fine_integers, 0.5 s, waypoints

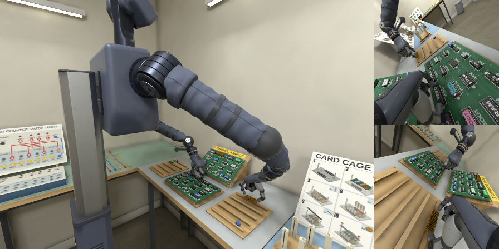R 509 -267 28, 0 0 -100, -1 100 0, 40, tips 15 9 115, 15 84 116, 7 44 75, -10 40 66, -21 39 60. L 444 47 18, 0 0 -100, -1 100 0, 28, tips 16 -18 107, 16 -78 108, 6 -45 63, -10 -42 56, -22 -42 51. Base. Camera -169 -650 506, 60 78 -18, 79 -61 0
50862,-26677,2755,-149,31395,-13,3973,1493,936,11539,1508,8429,11619,653,4390,7451,-999,3982,6617,-2141,3909,5995,44407,4713,1821,84,-31409,13,2844,1647,-1808,10693,1600,-7785,10801,634,-4519,6321,-1006,-4234,5616,-2207,-4152,5092,0,0,0

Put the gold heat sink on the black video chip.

50840,-26641,1319,-194,31381,-16,3232,1514,1393,11006,1533,8066,11242,655,4391,7461,-1001,3980,6621,-2111,3914,6006,44386,4654,2030,83,-31406,10,3084,1586,-1568,10808,1501,-7959,11195,634,-4521,6313,-1017,-4253,5602,-2181,-4150,5081,4,0,5
